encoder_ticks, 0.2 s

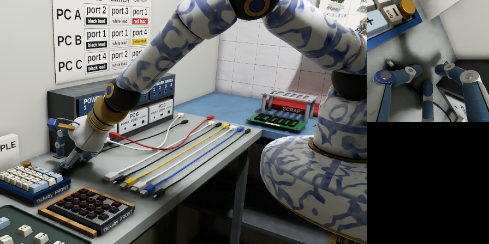R joints -63 59 -38 94 74 4 32, 630 305 21, 66 5 -75, 44 -83 34, 27, tips 0 -20 146, 19 11 147, -19 11 147. Torso joints 511. Base. Camera -36 862 383, 50 -82 -29, -84 -54 6
1335,2717,1614,3120,2892,2088,2412,27,0,-20,146,19,11,147,-19,11,147,511,0,0,2048

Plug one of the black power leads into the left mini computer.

1532,2628,1890,3162,2823,1939,2268,28,0,-22,147,19,11,147,-19,11,147,511,0,0,2048
